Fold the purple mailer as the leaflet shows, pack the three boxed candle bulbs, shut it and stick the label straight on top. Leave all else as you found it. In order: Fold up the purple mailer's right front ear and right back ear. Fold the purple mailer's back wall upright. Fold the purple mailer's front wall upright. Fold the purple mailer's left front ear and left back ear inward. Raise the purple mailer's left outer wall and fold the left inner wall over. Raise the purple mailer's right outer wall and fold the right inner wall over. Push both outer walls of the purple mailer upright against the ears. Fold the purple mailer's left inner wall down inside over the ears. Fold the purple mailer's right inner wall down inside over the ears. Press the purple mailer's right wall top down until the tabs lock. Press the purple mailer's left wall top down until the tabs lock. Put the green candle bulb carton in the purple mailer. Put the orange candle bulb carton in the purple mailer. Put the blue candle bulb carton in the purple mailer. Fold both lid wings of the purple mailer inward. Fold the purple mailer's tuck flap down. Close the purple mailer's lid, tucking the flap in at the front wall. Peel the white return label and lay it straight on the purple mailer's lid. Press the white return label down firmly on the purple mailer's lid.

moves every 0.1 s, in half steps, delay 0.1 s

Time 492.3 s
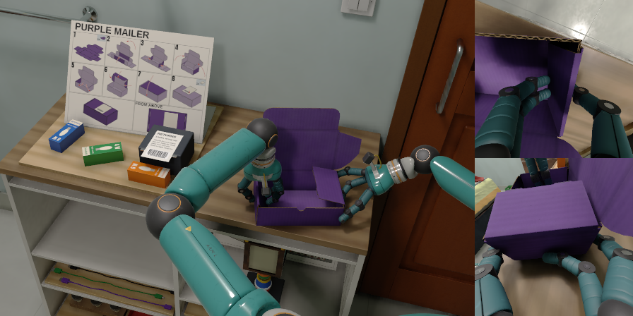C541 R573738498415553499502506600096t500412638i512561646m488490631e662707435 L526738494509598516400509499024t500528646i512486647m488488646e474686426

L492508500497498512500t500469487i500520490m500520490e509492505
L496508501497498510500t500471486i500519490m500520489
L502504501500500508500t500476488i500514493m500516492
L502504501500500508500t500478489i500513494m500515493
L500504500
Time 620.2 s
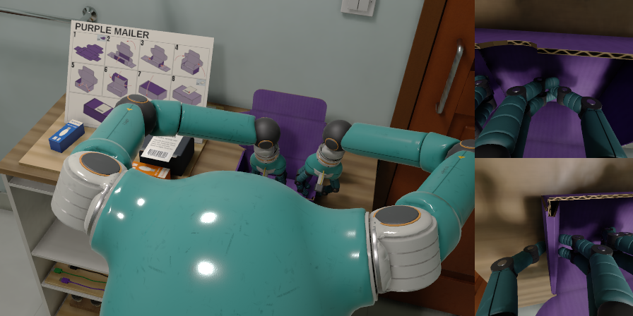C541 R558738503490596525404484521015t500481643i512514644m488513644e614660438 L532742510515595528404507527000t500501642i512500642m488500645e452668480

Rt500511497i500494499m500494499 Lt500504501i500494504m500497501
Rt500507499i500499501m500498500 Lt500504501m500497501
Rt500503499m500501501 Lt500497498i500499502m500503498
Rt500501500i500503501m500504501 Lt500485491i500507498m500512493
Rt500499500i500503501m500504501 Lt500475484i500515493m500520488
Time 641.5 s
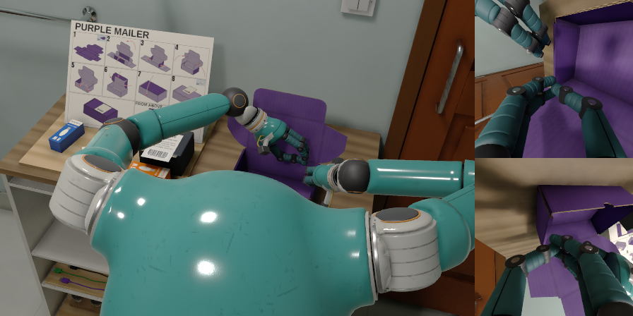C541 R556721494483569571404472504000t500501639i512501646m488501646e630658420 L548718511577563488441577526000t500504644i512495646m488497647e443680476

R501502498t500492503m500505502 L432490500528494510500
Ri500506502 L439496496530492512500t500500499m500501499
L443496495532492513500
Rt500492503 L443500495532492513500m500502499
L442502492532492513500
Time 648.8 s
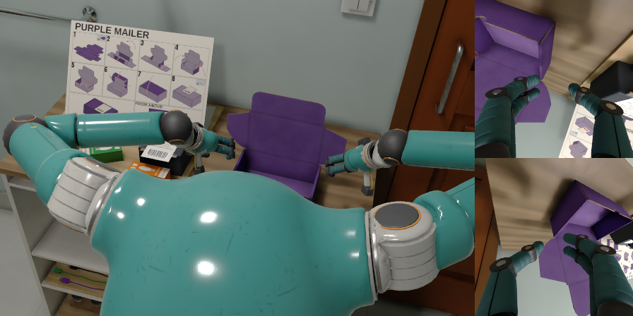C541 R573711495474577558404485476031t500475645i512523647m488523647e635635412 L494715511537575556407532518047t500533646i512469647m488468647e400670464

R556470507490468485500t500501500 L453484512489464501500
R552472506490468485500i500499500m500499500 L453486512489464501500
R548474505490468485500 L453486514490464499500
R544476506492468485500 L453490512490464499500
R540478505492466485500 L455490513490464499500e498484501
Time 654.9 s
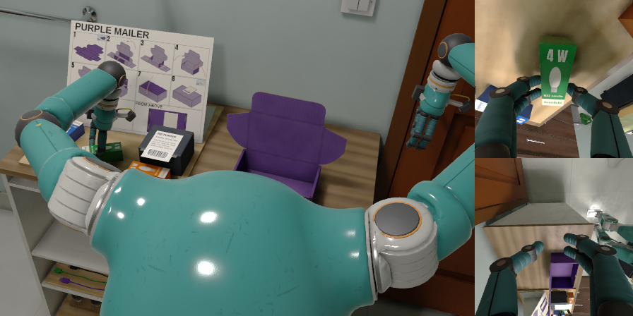C541 R612690499488599502476500403030t500476645i512523647m488523647e626626424 L415734534475597494525500403035t500526646i512475647m488474647e405670468

hold
hold
L500482500
L502460501500502500500
L510440503497514503500
L520432503494528507500
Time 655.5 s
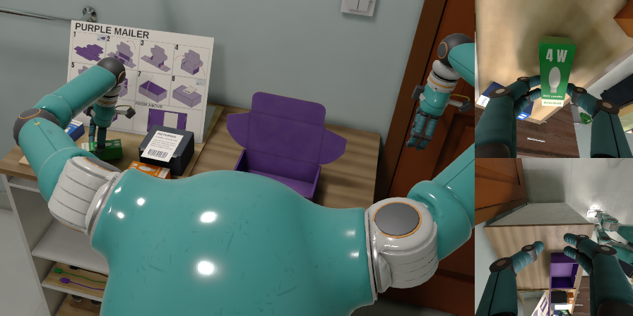C541 R612690499488599502476500403030t500476645i512523647m488523647e626626424 L415730534475597494525500403033t500525645i512475646m488475646e404669468

L531426502492534508500
L542424499492534508500
L554426494492534508500e515462514
L558432491493534509500e514450516
L563438488493534509500e517440515
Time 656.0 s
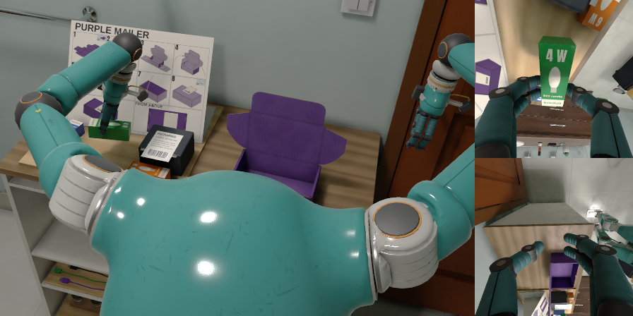C541 R612690499489599502476500403030t500476645i512523647m488523647e626626424 L424711534467594497496495400033t500525645i512475646m488475646e406660471

L567444483492534508500e520436516
L569452482492534506500e525440515
L572462478492534506500e531450515
L577466478492534508500e538452514
L579474476492534508500e543454516
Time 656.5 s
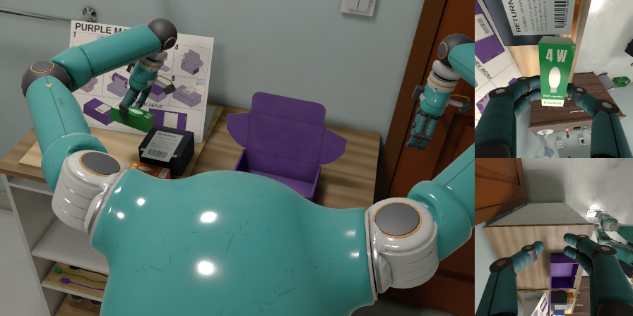C541 R612690499489599502476500403030t500476645i512523647m488523647e625625424 L441697530459591503465487407033t500525645i512475646m488475646e412645475

L580484474492534508500e546458515
L580486474492534506500e550458514
L580490474492534506500e555458511
L582498475492534508500e561462511
L581502477492534508500e565472512
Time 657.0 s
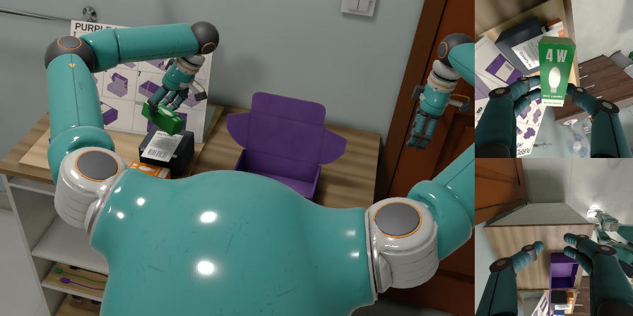C541 R612690499489599502476500403030t500476645i512523647m488523647e625625424 L462692523454588510439477424033t500525645i512475646m488475646e425633479

L581508477492534506500e566480510
L581510477492534506500e566488508
L582514479492534506500e569500506
L580522481492534508500
L580522482492534506500
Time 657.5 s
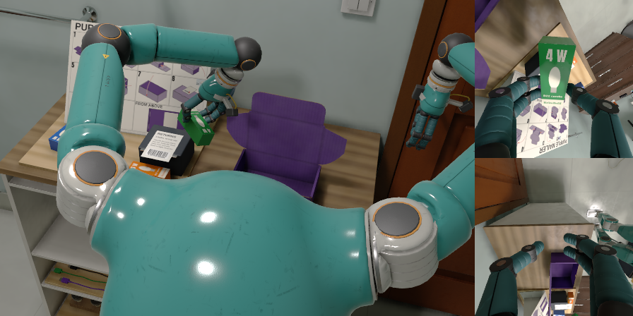C541 R612690499489599502476500403030t500476645i512523647m488523647e626626424 L484695517452586519421467449033t500525645i512475646m488475646e443629481

L580526482492534506500
L579530484492534506500
L578532486492536506500
L577534490492536506500
L574536493492534506500e570522486
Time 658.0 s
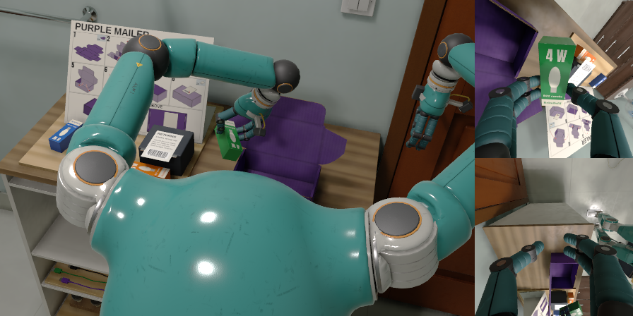C541 R612690499489599502476500403030t500476645i512523647m488523647e626626424 L506702513454585527411459479033t500525645i512475646m488475646e461634481

L572538495494534507500e569522482
L569538498494536507500e564524480
R500502500 L563540499492536506500
L551534504492534506500
L536530506494532507500
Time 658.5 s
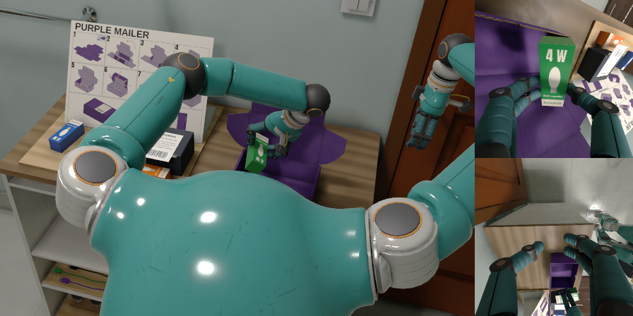C541 R612690499488599502476499403030t500476645i512523647m488523647e625625424 L525712512459584535413452511033t500525645i512475646m488475646e479641477

L510542509496520505500
L491558512
L479566515
L479564515
L485550510
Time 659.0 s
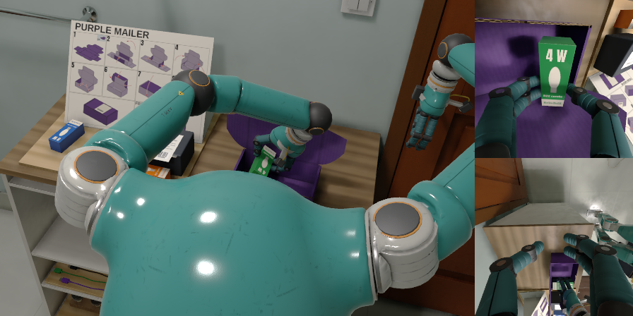C541 R612690499488599502476500403030t500476645i512523647m488523647e625625424 L527725515461584539417450525033t500525645i512475646m488475646e482650475

L490536508
L492526506
L491524504
L495514503
hold
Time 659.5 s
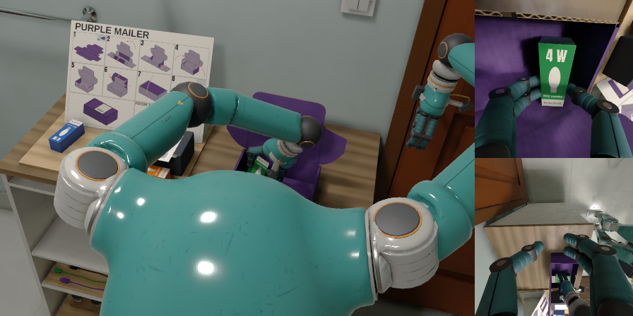C541 R612690499488599502476500403030t500476645i512523647m488523647e625625424 L524735517461584539417450525033t500525645i512475646m488475646e481656475

L500500500500502500500
hold
hold
Lt500494499i500505499m500505499
Lt500498500i500502500m500502500
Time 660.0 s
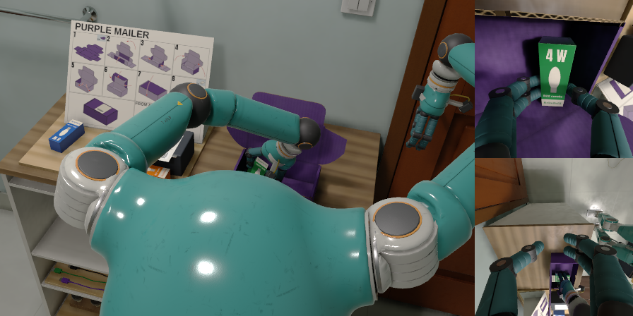C541 R612690499488599502476500403030t500476645i512523647m488523647e625625424 L524736517462584539417450526033t500525645i512475646m488475646e480656475

Lt500501500i500499500m500499500
Lt500502500i500498500m500498500
Lt500503500i500496500m500496500
Lt500504500i500496500m500495500
Lt500505500i500495500m500495500
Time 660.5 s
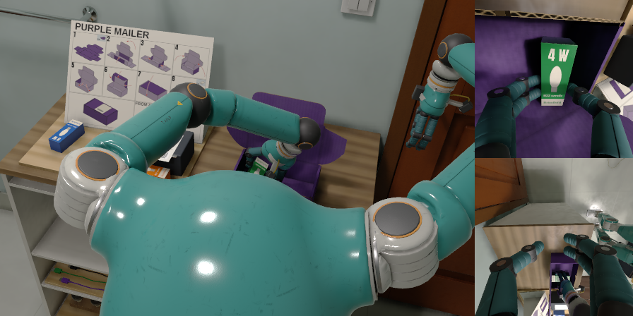C541 R612690499488599502476500403030t500476645i512523647m488523647e625625424 L524736517462584539417450526039t500528646i512472647m488472646e480656475

Lm500497500
Lt500503500
hold
hold
L500498500
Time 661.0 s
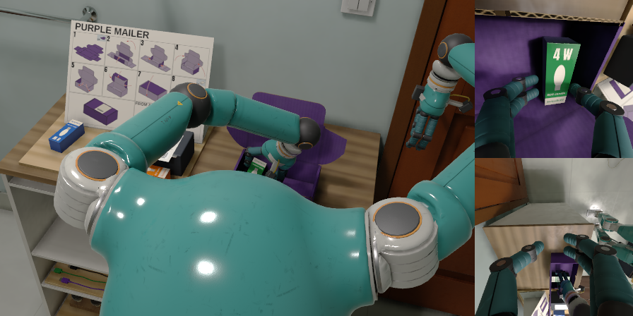C541 R612690499488599502476500403030t500476645i512523647m488523647e625625424 L524736517462584539417450526048t500533646i512468647m488468646e480656475

L500494500
L502486501
L502480499
L505472497499500498500
L507464496499500496500
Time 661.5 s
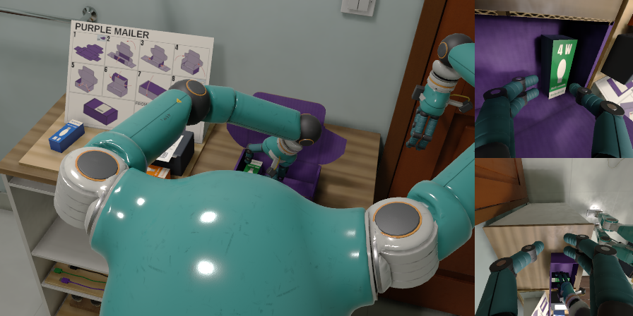C541 R612690499488599502476500403030t500476645i512523647m488523647e625625424 L524732517462584539417450526048t500533646i512468647m488468646e480655476

L515448492497498489500
L521434483493498479500
L524426480492500475500
L520432481492498475500
L492452485499488475500
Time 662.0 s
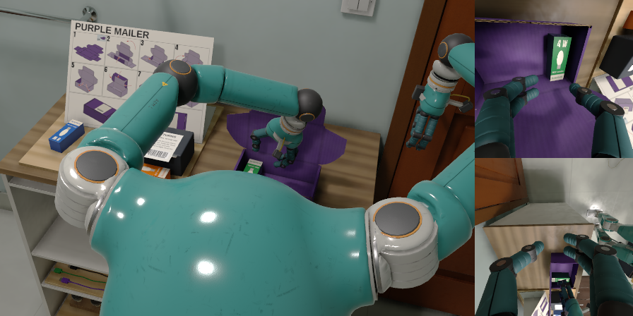C541 R612690499488599502476500403030t500476645i512523647m488523647e625625424 L529716513475590535411465528048t500533646i512468647m488468646e474645479

L459472491505478474500
L431482494507474475500e400478518
L415482493507472475500
L406482495507472475500
L407484497507472475500
